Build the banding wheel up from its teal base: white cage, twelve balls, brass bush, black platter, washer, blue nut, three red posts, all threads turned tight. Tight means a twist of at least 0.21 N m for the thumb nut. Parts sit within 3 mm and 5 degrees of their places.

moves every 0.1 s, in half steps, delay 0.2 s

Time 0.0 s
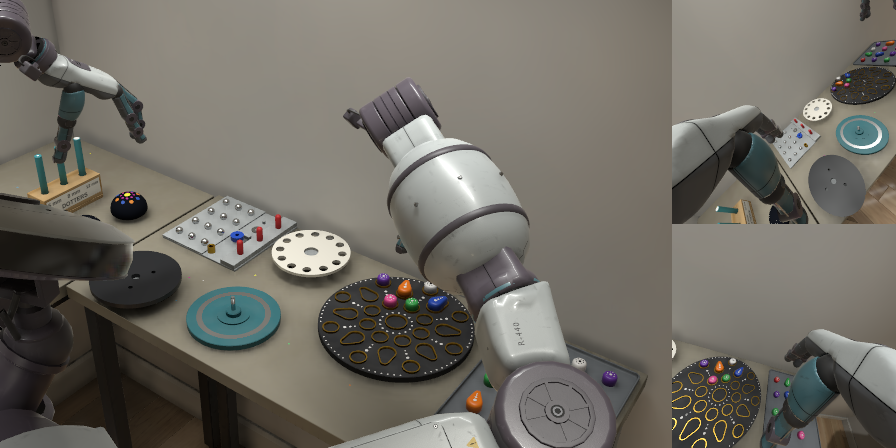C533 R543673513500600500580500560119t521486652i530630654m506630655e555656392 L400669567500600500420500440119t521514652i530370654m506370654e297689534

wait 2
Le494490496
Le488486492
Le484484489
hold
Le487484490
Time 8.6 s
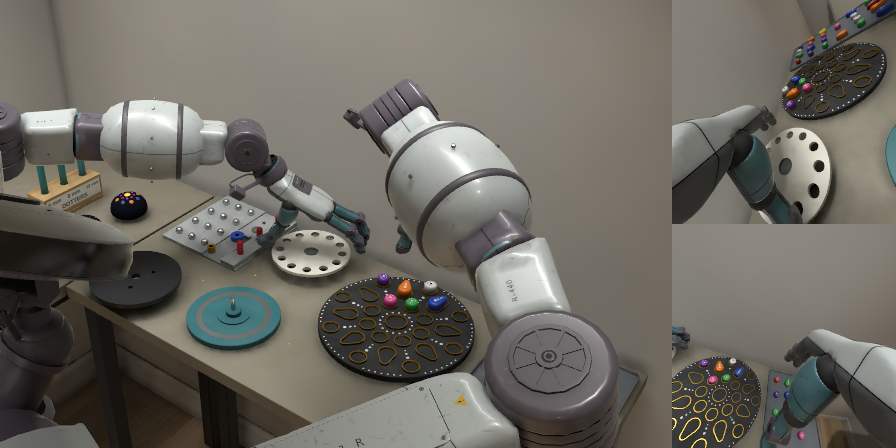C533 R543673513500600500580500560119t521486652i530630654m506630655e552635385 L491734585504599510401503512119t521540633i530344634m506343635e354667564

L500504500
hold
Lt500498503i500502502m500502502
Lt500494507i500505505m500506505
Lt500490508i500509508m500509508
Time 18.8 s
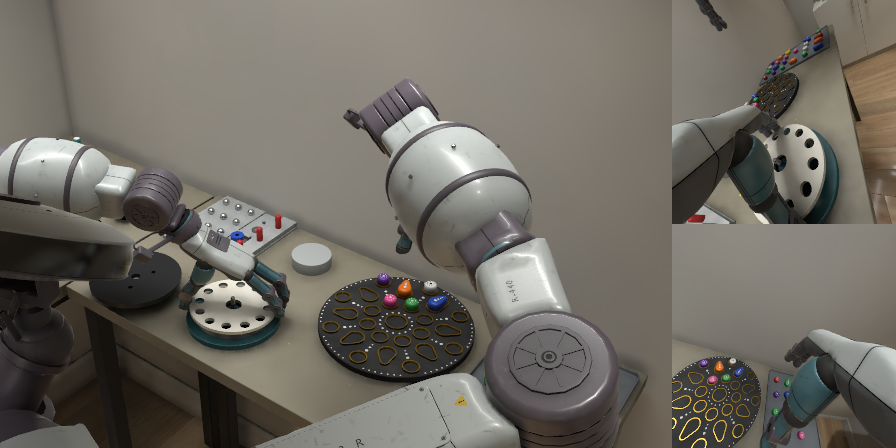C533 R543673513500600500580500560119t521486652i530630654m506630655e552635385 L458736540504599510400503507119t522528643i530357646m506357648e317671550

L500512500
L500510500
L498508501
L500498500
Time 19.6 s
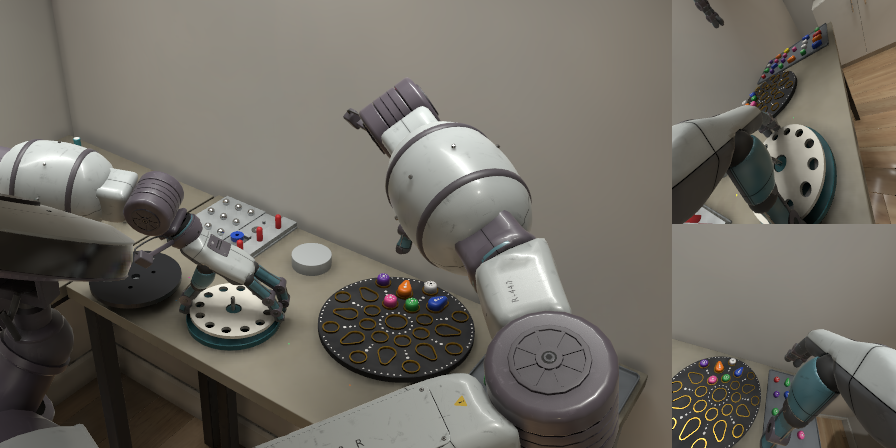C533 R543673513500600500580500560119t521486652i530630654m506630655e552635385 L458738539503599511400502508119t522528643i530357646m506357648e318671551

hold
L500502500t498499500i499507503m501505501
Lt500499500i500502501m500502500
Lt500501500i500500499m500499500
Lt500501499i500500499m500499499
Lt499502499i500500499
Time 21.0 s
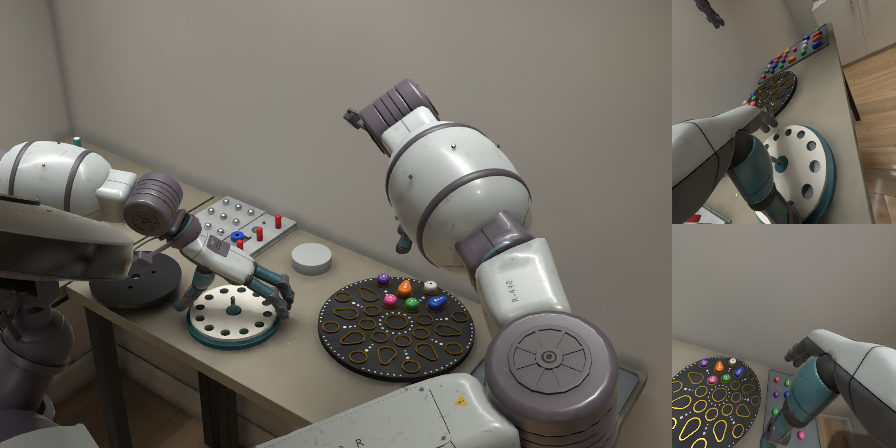C533 R543673513500600500580500560119t521486652i530630654m506630655e552635385 L457738539504599510400503508119t521537637i530348638m506347639e318671550

L500470500
L500460500
L500458500
L500462500
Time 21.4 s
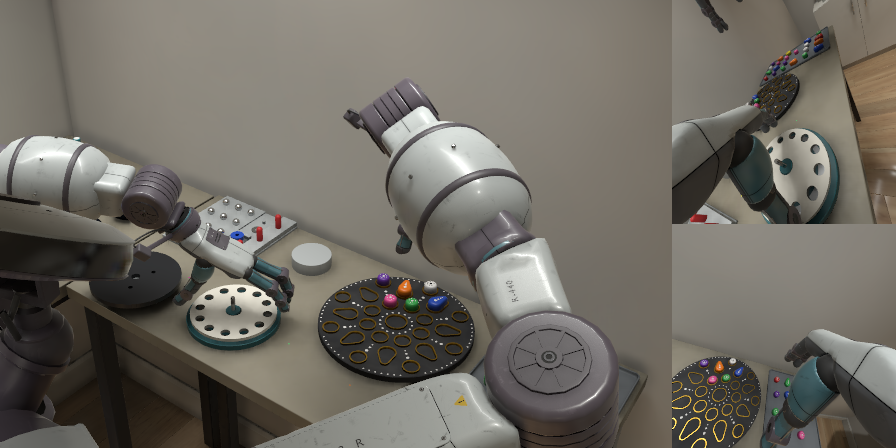C533 R543673513500600500580500560119t521486652i530630654m506630655e552635385 L457733539504599510400503507119t521537638i530348638m506347639e317670550

L500474500
L500484500
L500492500
hold
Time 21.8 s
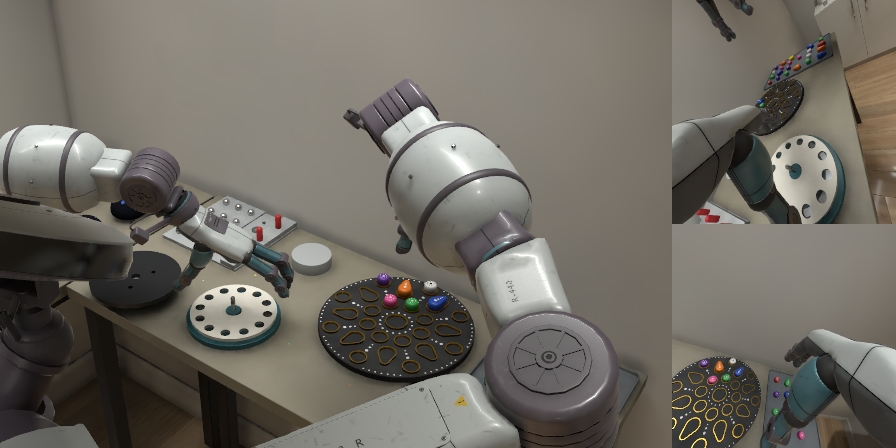C533 R543673513500600500580500560119t521486652i530630654m506630655e552635385 L457726539504599510400503507119t521537638i530348638m506347639e317670550

hold
Li500501500
Lt500498502i499503503m500509503
Lt501492507i496510508m499544504
Lt501484511i493521514m501582482
Lt501481511i493519511m502583460
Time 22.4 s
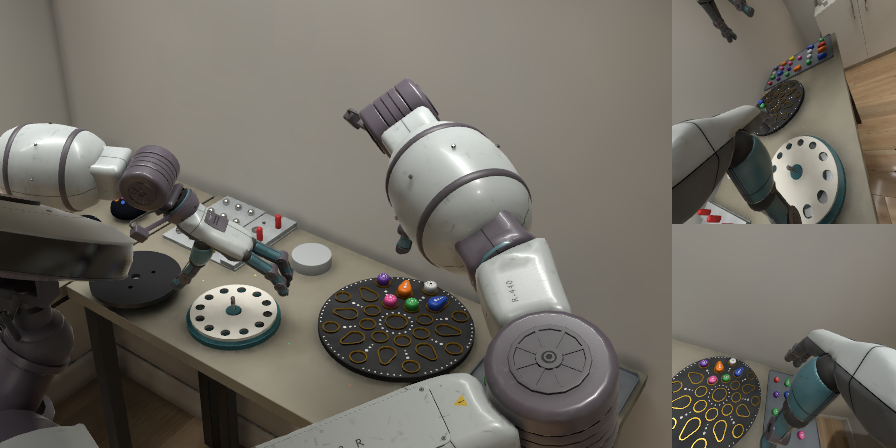C533 R543673513500600500580500560119t521486652i530630654m506630655e552635385 L457725539504599510400503507119t521536638i530349639m506349639e317669550

Lt500484508i496514507m503554453
hold
hold
Lm500502495
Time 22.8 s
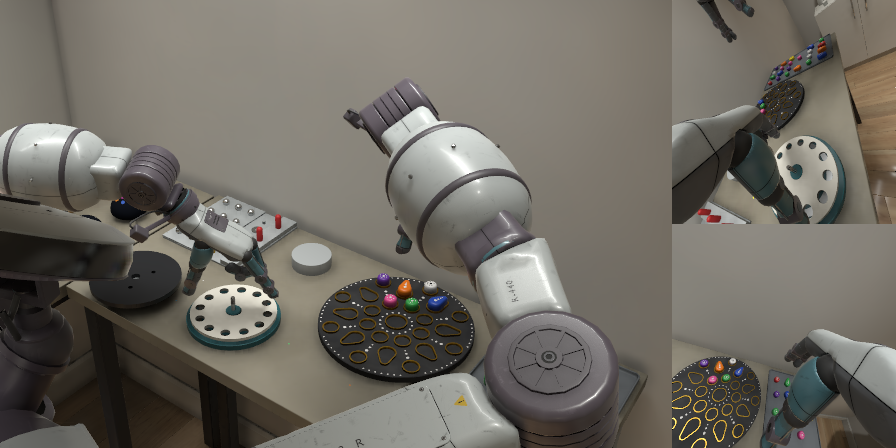C533 R543673513500600500580500560119t521486652i530630654m506630655e552635385 L457725539504599510400503507090t522516651i522369652m508443602e317669550

L499500503t500494502i500502501
L496500511t499491501i499505501
L490502522t499488501i499508502
L481502541498496501500t500488500i500510501
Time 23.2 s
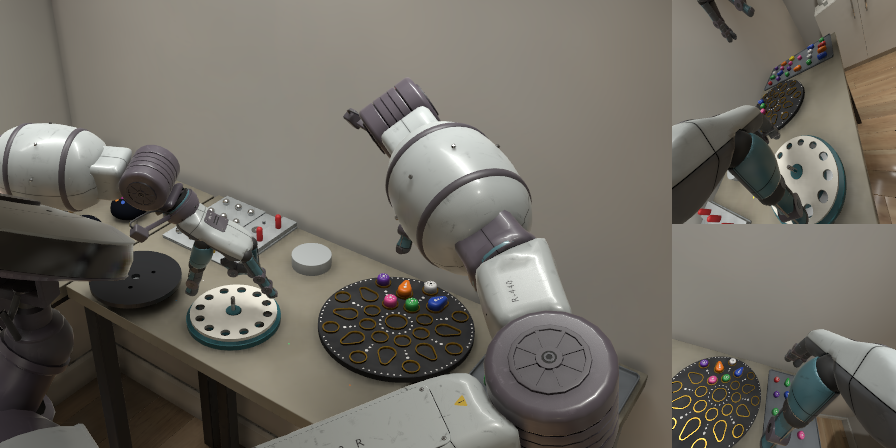C533 R543673513500600500580500560119t521486652i530630654m506630655e552635385 L457725540504599511400503508082t522511653i522371653m508446593e317669550

L471502558497494503500t500490500i500510501
L463504575497492503500t500490500i500511500
L457506586497492503500t500490499i500510500
L455504593495490504500t500490495i500511500
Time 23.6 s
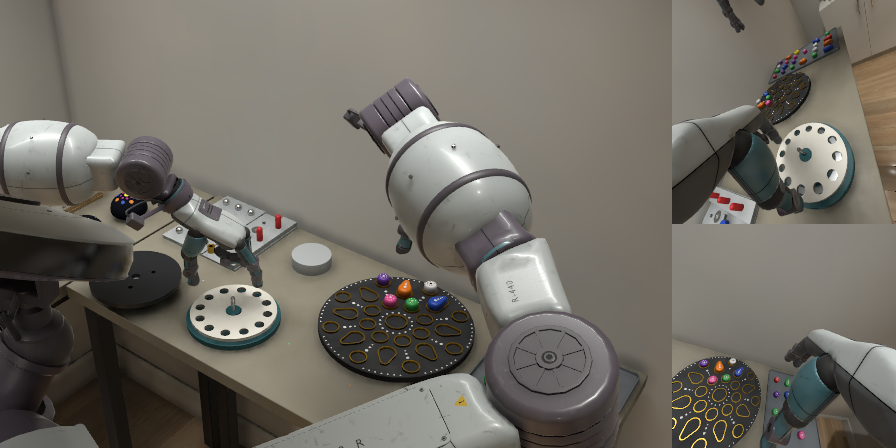C533 R543673513500600501580500560119t521486652i530630654m506630655e552635385 L452726550502600509400502505061t522497653i522384655m508446593e313671548

L455504593495490504500t501489488i500511494
L455504593496490506500t502489483i501511488
L455504593496490506500t502493487i503510483
L455504593498490505500t502494491i503509486
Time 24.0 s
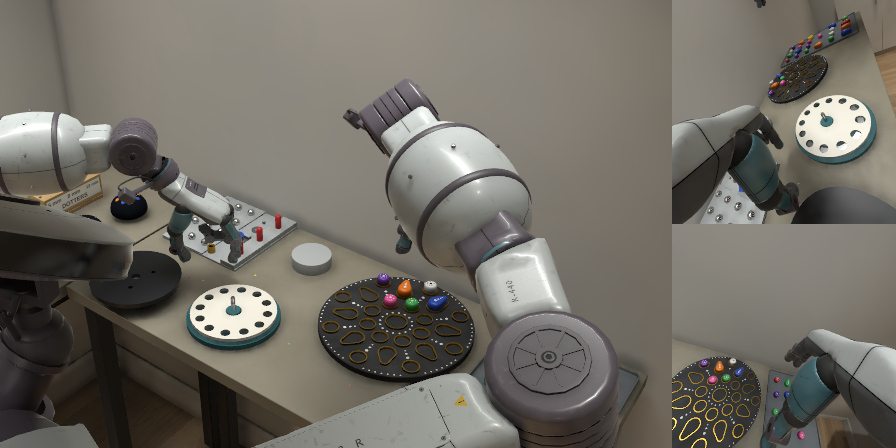C533 R543673513500600501580500560119t521486652i530630654m506630655e552635385 L442727570499600505400499498040t522482646i522399652m508446593e307674544

L455506593498490505500t500493496i502509492
L455504593496490506500t500492497i501510497
L456504591496490506500t500492499i501506499
L458506585497490503500t500494500i501505500
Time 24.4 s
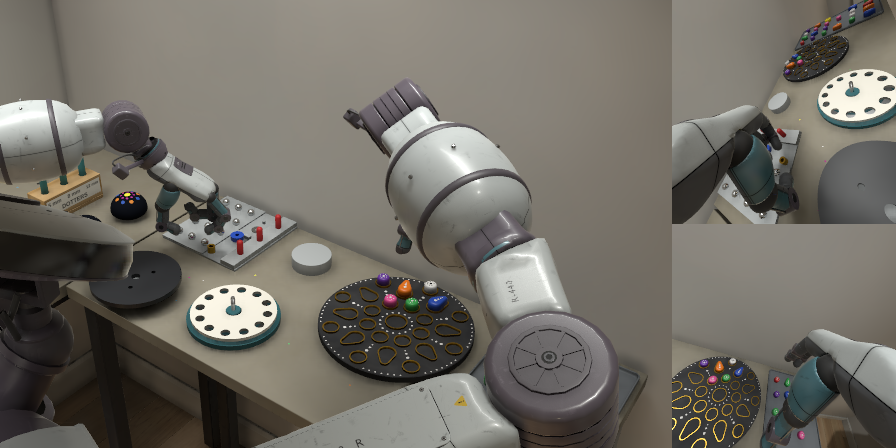C533 R543673513500600501580500560119t521486652i530630654m506630655e552635385 L432728590495600502401495490024t524473634i525411636m508446593e306674543

L463508575499492503500t500498500i500503500
L472516556
L483526536501498502500t500499500
L493528518t500502499i500501499
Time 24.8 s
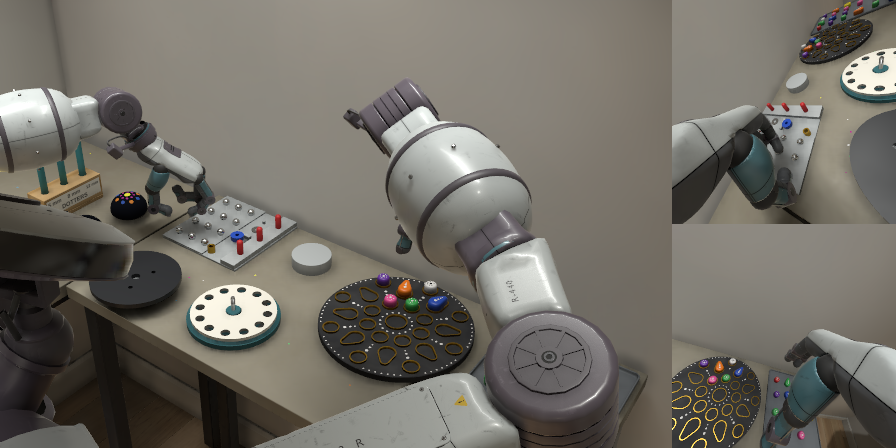C533 R543673513500600501580500560119t521486652i530630654m506630655e552635385 L423730607493600498402493484015t524467634i526417635m508446593e308674544

L499522507t501499499i501503499m500500498
L500512500t500499500i500501500m500499500
Lt500499500i500501500m500500499
Li500499501m500500501
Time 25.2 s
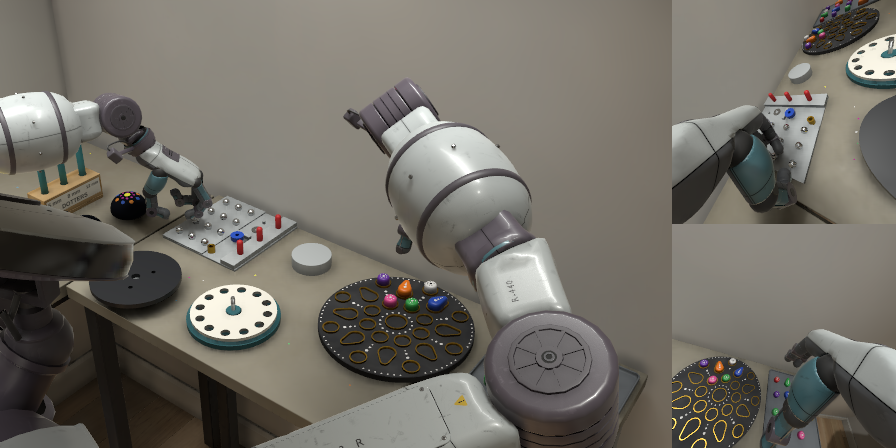C533 R543673513500600500580500560119t521486652i530630654m506630655e552635385 L421735611492600498402492484014t524467633i526419635m508446592e309673545

Lt500499500i500499500
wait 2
L501502497
L501506497
L502508495
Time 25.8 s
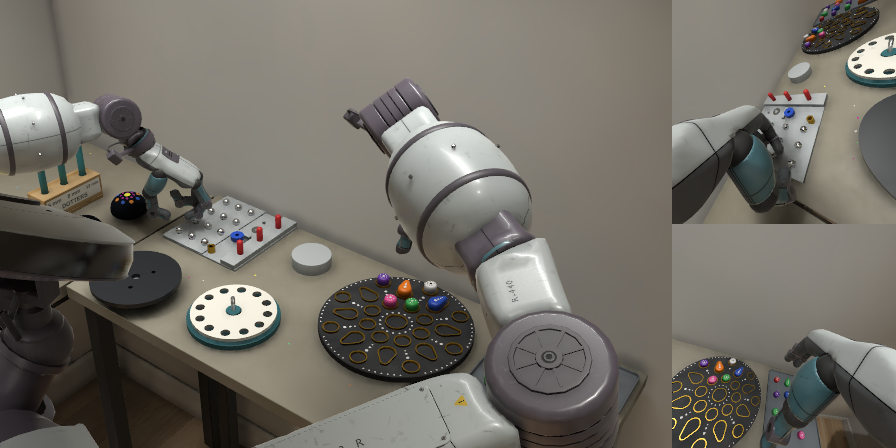C533 R543673513500600500580500560119t521486652i530630654m506630655e552635385 L421735611492600499402492484013t524466633i526419635m508446593e309674545

L504510494
L503510497
L501510497
L501510497
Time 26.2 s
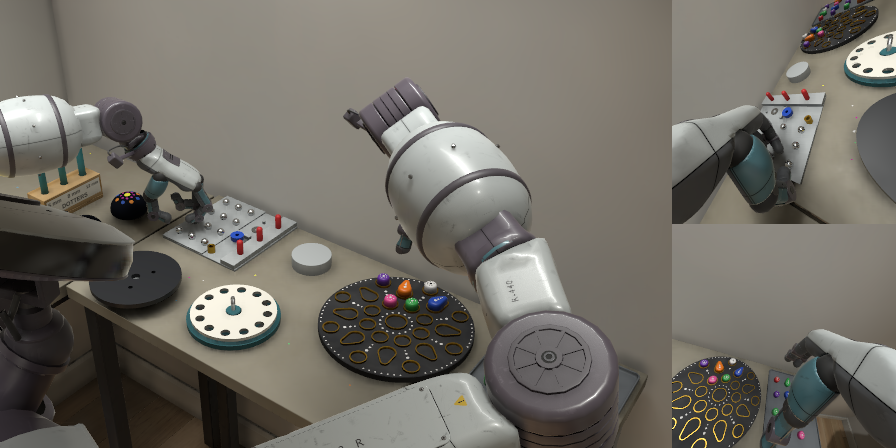C533 R543673513500600500580500560119t521486652i530630654m506630655e552635385 L422737610492600499402492484013t524466633i526419635m508446593e309674545

L502510499
L502512499500502500500
L500512500
L500512500
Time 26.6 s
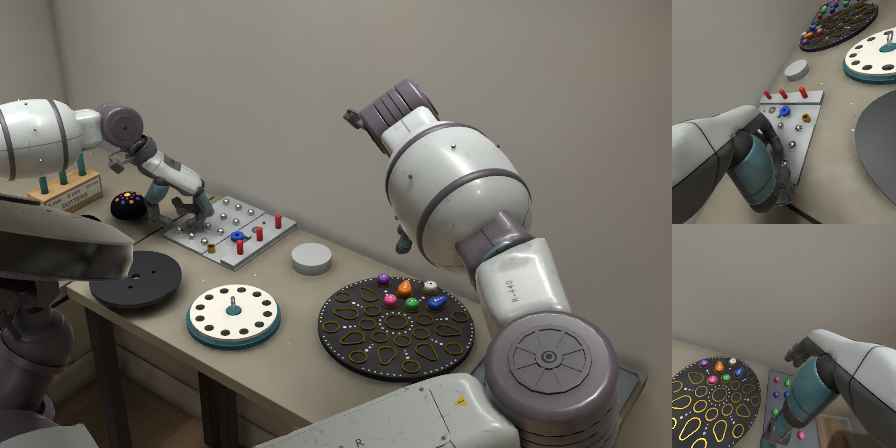C533 R543673513500600500580500560119t521486652i530630654m506630655e552635385 L422739609492600499402492484013t524466633i526419635m508446593e309674545

L501510497
L501510497
L500512500
L500500500
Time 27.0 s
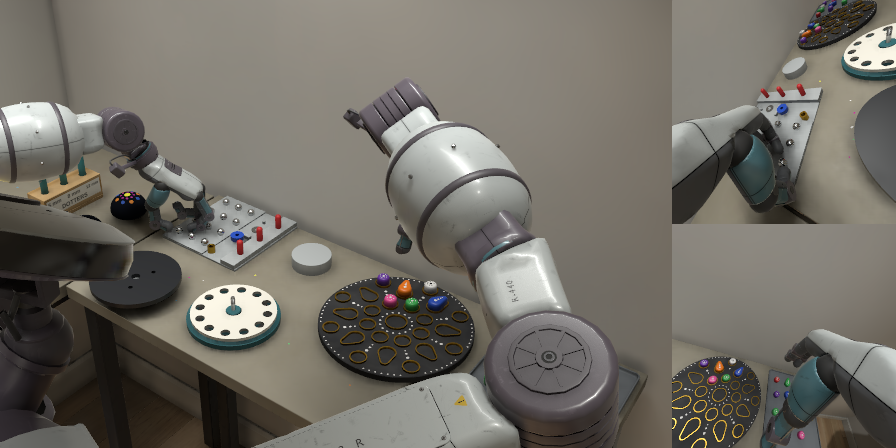C533 R543673513500600500580500560119t521486652i530630654m506630655e552635385 L422741609492600499402492485013t524466633i526419635m508446593e309674545

hold
hold
hold
hold
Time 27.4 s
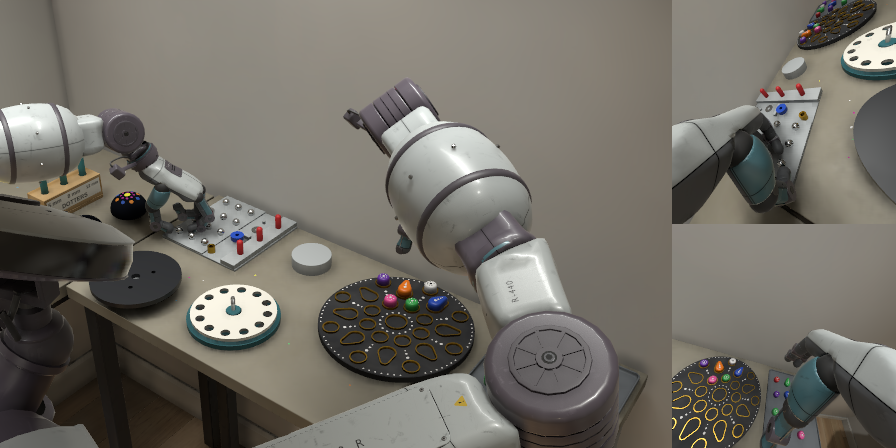C533 R543673513500600500580500560119t521486652i530630654m506630655e552635385 L422742609492600499402492485013t524466633i526419635m508446593e309674545

hold
L498504501
L499506503t500499500
Lt500498499i500502500m500500499
Lt500497499i500503500m500501496
Li500502500
Lt500498500i500502500m500500496
Lt500498500m500500496
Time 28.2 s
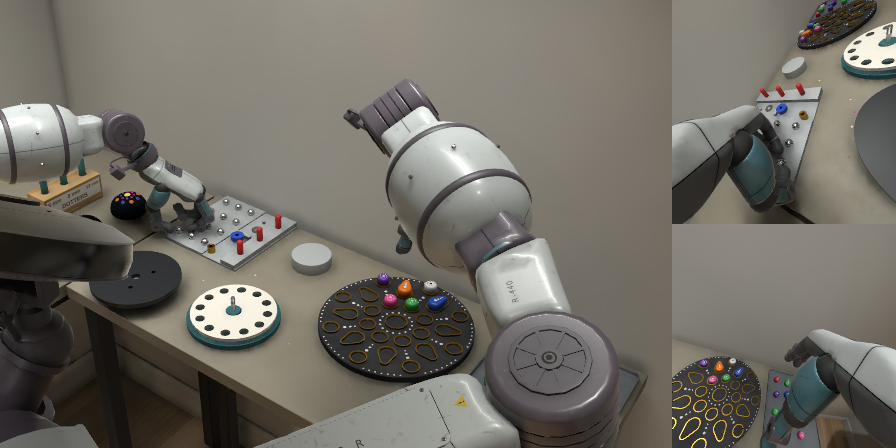C533 R543673513500600501580500560119t521486652i530630654m506630655e552635385 L422742609492600499401492485010t524464633i526420634m508446592e309674545

Lm500500496
Lt500498499i500501500m500500496
Li500502500m501500496
Lt500498500
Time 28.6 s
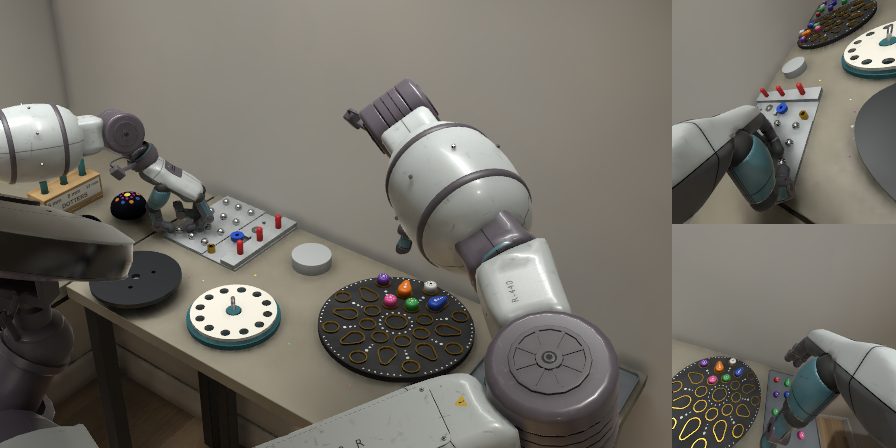C533 R543673513500600500580500560119t521486652i530630654m506630655e552635385 L422742609492600499401492485007t524462632i526422634m508446586e309674545

Lm500499497
Li500501500
Lt500499500i500501501
Lt500498500m500499499
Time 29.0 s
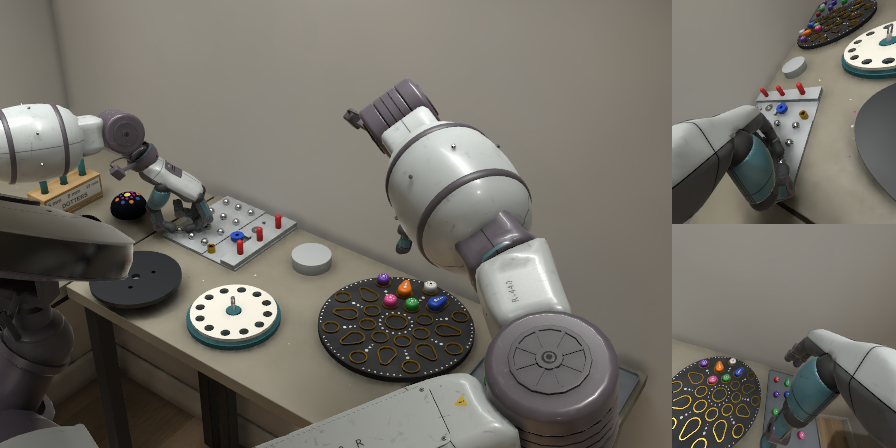C533 R543673513500600500580500560119t521486652i530630654m506630655e552635385 L422742609492600499401492485005t524460632i527424633m509446583e309674545

Li500501501
Lt500498500i500502500
hold
Lt500498499i500502500
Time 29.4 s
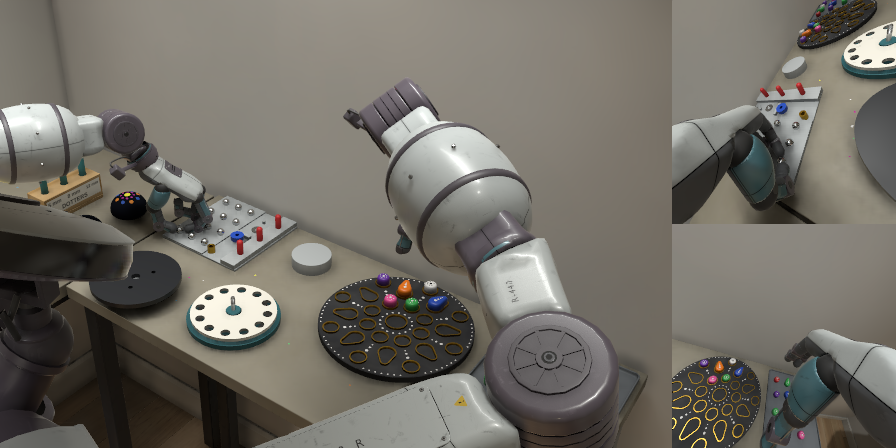C533 R543673513500600501580500560119t521486652i530630654m506630655e552635385 L422742609492600499402492485004t524459632i527425634m509445581e309674545

hold
Lt500498499
Lt500498500i500501500
hold
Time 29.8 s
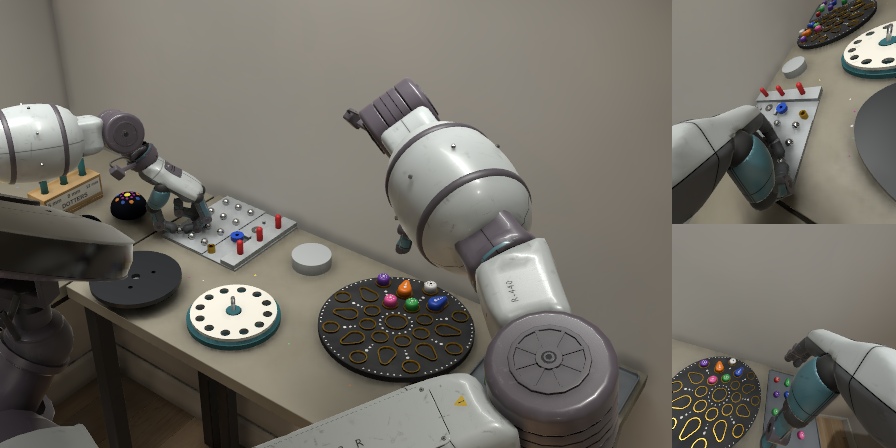C533 R543673513500600500580500560119t521486652i530630654m506630655e552635385 L422742609492600499402492485002t524458632i527427634m509445580e309674545

L500502500t500498500
L500498500t500497500
L500494500i500502500
L500488500
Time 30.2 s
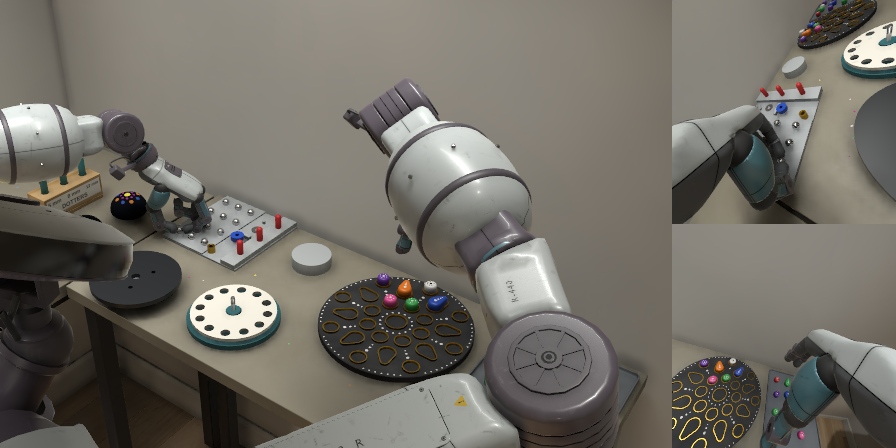C533 R543673513500600501580500560119t521486652i530630654m506630655e552635385 L422742609492600499402492485002t524458632i527427634m509445580e309674545

L500476500
L501466497i500503499
L504450485500498500500t500497499
L509440466500494500500
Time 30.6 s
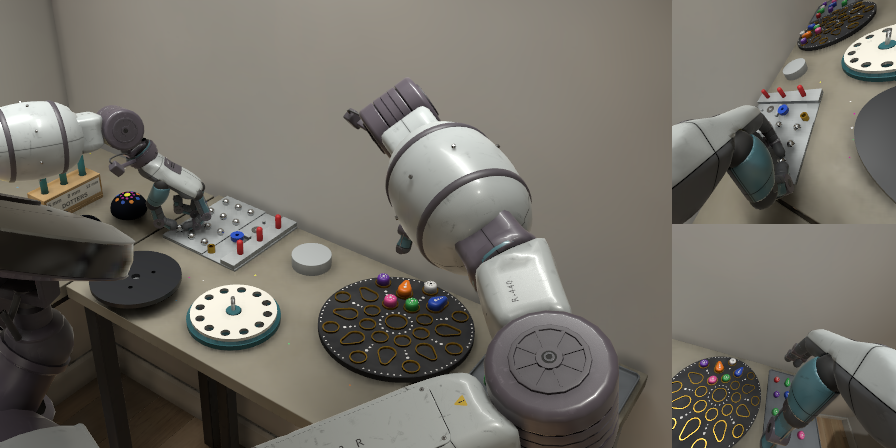C533 R543673513500600500580500560119t521486652i530630654m506630655e552635385 L422739609492600499402492485001t524457633i527426635m509445580e309674545

L521454432500492500500i501504499
L529480405500492500500
L530498393500492500500
L532502393498492501500
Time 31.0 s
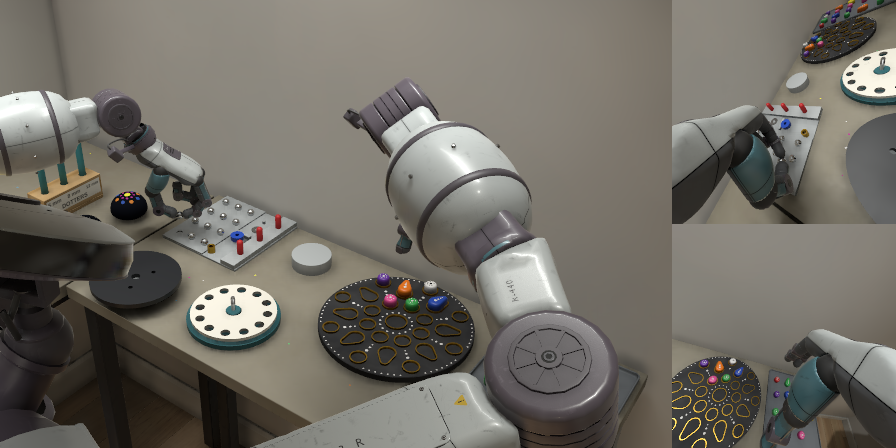C533 R543673513500600500580500560119t521486652i530630654m506630655e552635385 L424729601492600499402492481001t524457633i527427635m509445580e306675543

L532502393498492501500
L532500393500492500500
L532500393499494498500e498492501
L532500393497494499500
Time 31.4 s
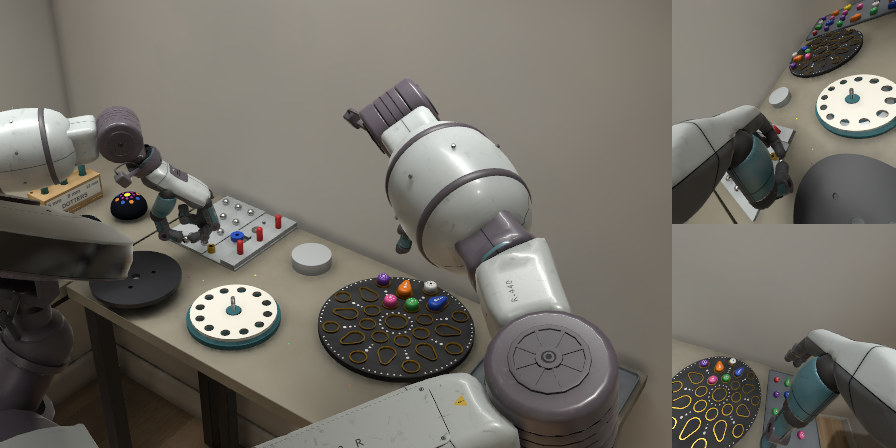C533 R543673513500600500580500560119t521486652i530630654m506630655e552635385 L431728578492600499404492475001t524457633i527427636m509445580e303678540

L530502398498492501500
L528502408498494501500
L522508425497496499500
L517514443
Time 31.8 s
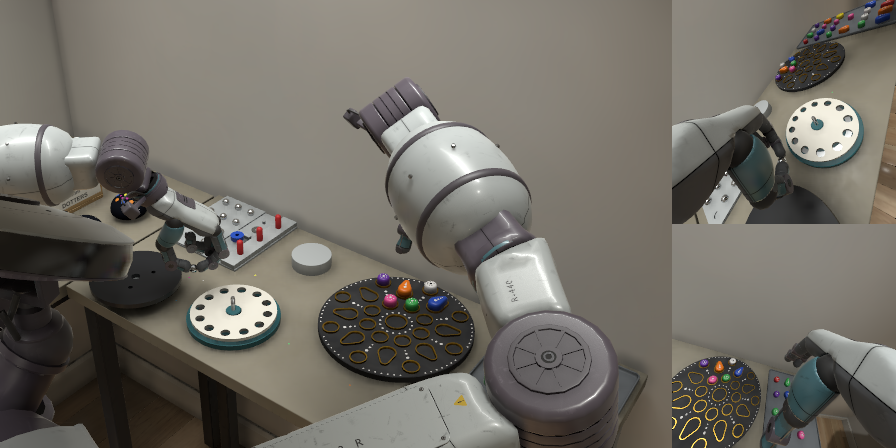C533 R543673513500600500580500560119t521486652i530630654m506630655e552635385 L438728557492600498405492470001t524457633i527427636m509445580e304676541

L510520467
L503520488
L501514497
hold
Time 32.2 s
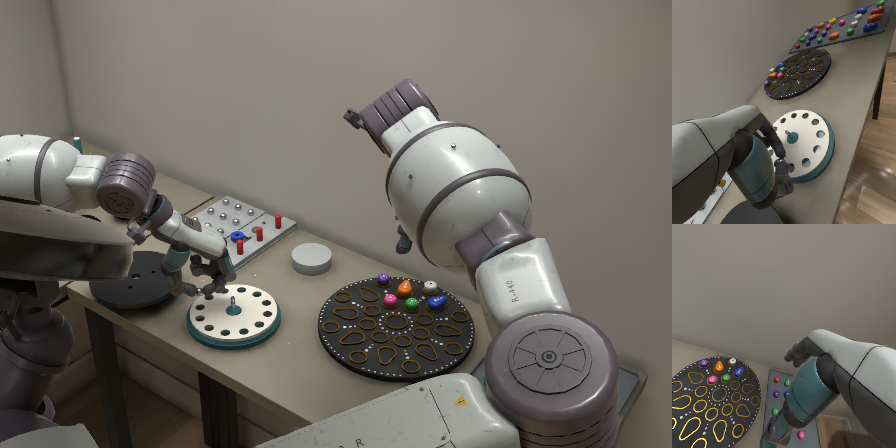C533 R543673513500600500580500560119t521486652i530630654m506630655e552635385 L442731542492600498406492467001t524457633i527427636m509445580e307674544

hold
hold
L499508503500502500500
L500516504
L499518503500504500500
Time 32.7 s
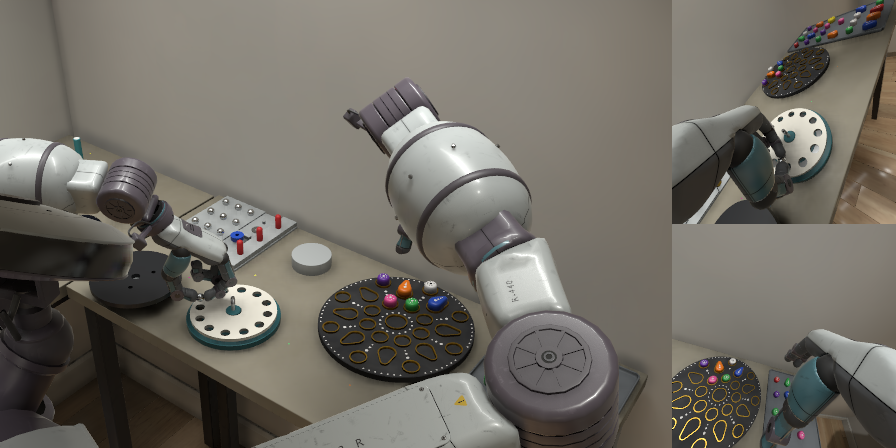C533 R543673513500600500580500560119t521486652i530630654m506630655e552635385 L443733542493600497406492467001t524457633i527427636m509445580e307674544

L501516502
L500512500500502500500
L500508500t501498499i500503498
Lt500499500i500501500
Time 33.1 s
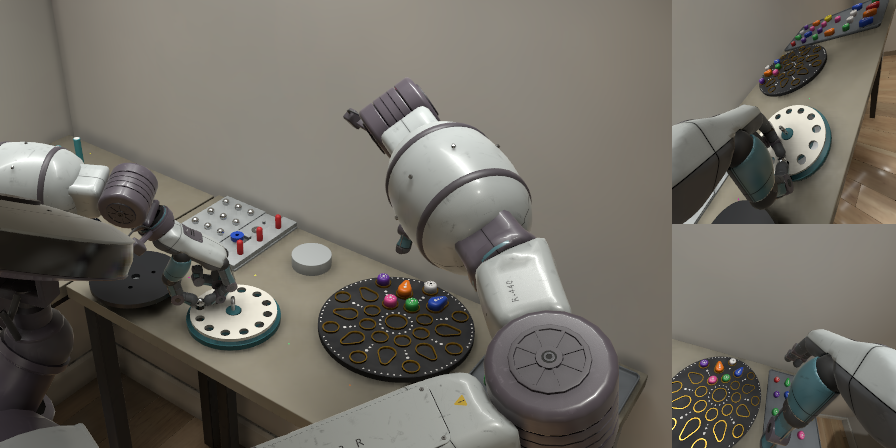C533 R543673513500600500580500560119t521486652i530630654m506630655e552635385 L443736542493600498405492470001t524457633i527427636m509445580e307675544

Lt500501500i500499500
hold
Lt500501500i500499500
Lt500504500i500496500m500501504
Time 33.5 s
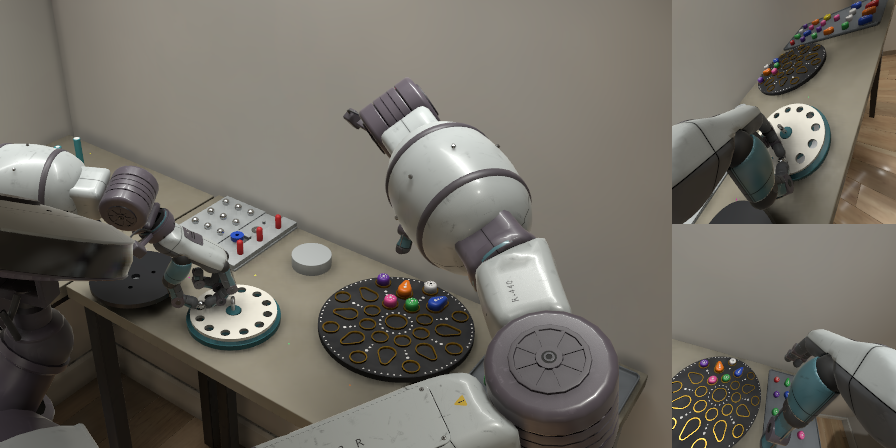C533 R543673513500600500580500560119t521486652i530630654m506630655e552635385 L443737542492600498405492470001t524457633i527427636m509445580e307675544

Lt500504500i499495500m500500507
Lt500504500m500501509
Lm500500507
Lm500500505
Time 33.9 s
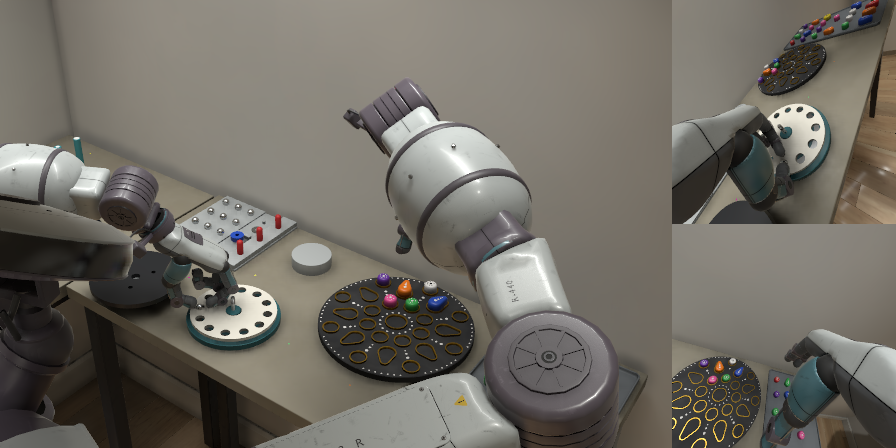C533 R543673513500600500580500560119t521486652i530630654m506630655e552635385 L443737542492600498405492470004t524459633i527424636m509445582e307675544

L500498500m500500503
L500488500m500500502
L500476504
L494466522500502500500m500500501
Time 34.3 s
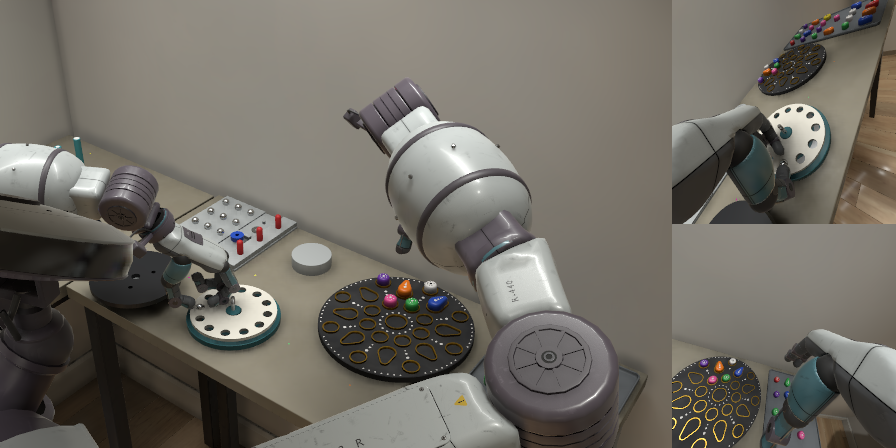C533 R543673513500600500580500560119t521486652i530630654m506630655e552635385 L443737542492600498405492470009t524462633i526421636m509445591e307675544

L491462545500504500500
L488474573500504500500
L485492596500506500500
L483502607500506500500
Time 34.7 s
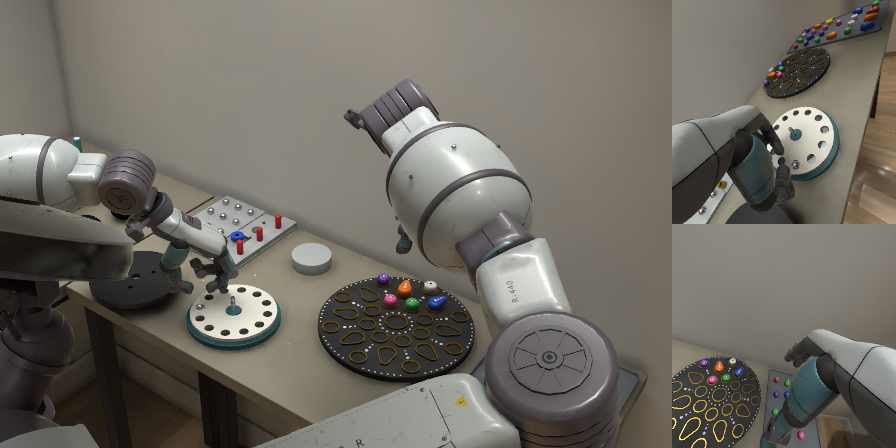C533 R543673513500600501580500560119t521486652i530630654m506630655e552635385 L442730547493600498405492471009t524462633i526421636m509446593e306675543

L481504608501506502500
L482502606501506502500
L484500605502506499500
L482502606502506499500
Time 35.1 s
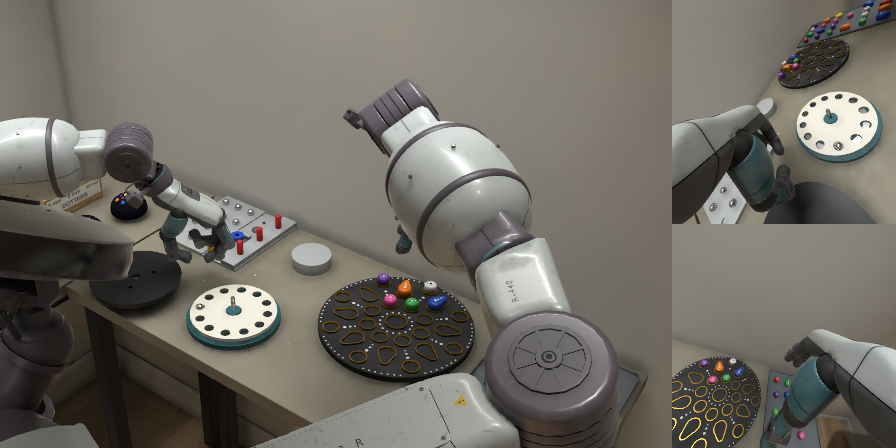C533 R543673513500600501580500560119t521486652i530630654m506630655e552635385 L438730569492600498403492476009t524462633i526421636m509446593e306676543

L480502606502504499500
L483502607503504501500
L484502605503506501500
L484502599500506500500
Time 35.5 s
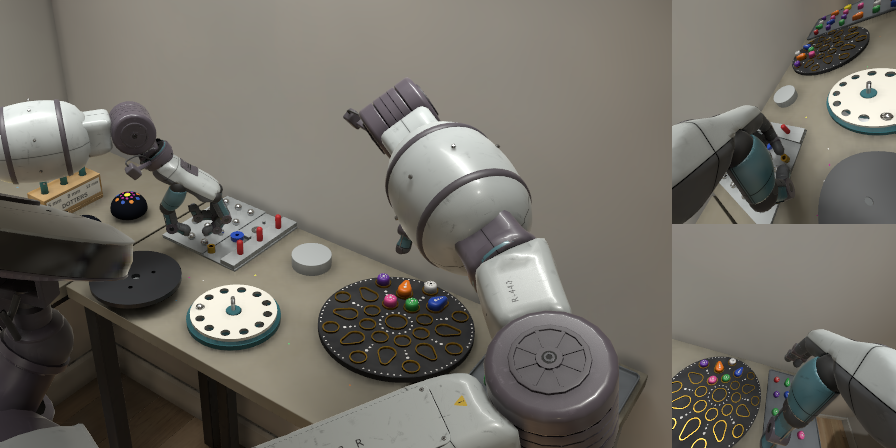C533 R543673513500600501580500560119t521486652i530630654m506630655e552635385 L434730592493600498402492480009t524462633i526421636m509446593e309674545

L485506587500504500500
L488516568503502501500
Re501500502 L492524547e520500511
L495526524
